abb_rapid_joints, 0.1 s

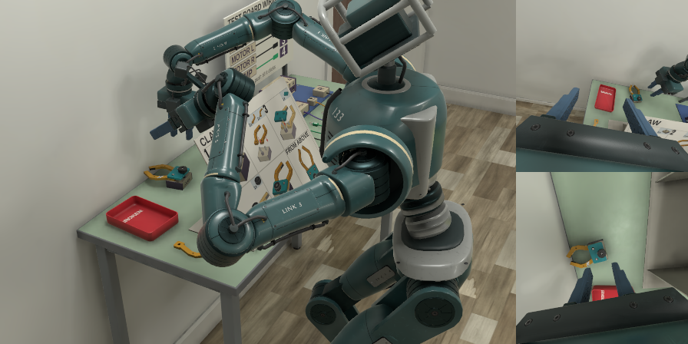R joints 116 26 -124 75 -63 75 140, 564 -180 160, 5 0 -100, -98 19 -5, 36. L joints 84 49 -46 129 66 -91 -129, 464 149 354, 77 -28 -57, -34 -94 1, 80. Torso joints 299. Base. Camera -22 1383 999, 20 -84 -50, -98 -22 -3
T_ROB_R: MoveAbsJ [115.6,25.8,-123.9,74.6,-63.1,74.7,140.0], vmax, fine, tool0;
T_ROB_R: g_MoveTo 35.6;
T_ROB_L: MoveAbsJ [83.5,48.7,-45.5,128.7,65.5,-91.3,-129.4], vmax, fine, tool0;
T_ROB_L: g_MoveTo 80.0;
Set_torso [298.7];
Set_base [0.0,0.0,0.0];

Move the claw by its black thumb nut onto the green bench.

T_ROB_R: MoveAbsJ [110.5,24.1,-124.5,70.5,-62.7,73.5,139.8], vmax, fine, tool0;
T_ROB_L: MoveAbsJ [86.3,45.9,-46.8,127.9,68.4,-96.6,-127.0], vmax, fine, tool0;
Set_base [-0.1,0.3,0.0];
